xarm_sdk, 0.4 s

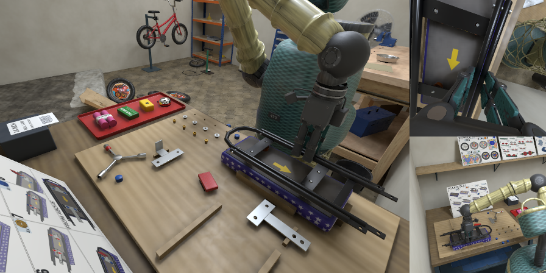R 490 270 94, 0 0 -100, -100 -8 0, 24. Camera 978 427 415, -55 -62 -56, -77 64 5
arm.set_servo_cartesian([490.5, 269.7, 93.6, 179.9, 0.2, -85.5])
arm.set_gripper_position(182)

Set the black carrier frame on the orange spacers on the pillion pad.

arm.set_servo_cartesian([490.7, 269.4, 90.3, 180.4, 0.2, -85.5])
arm.set_gripper_position(90)
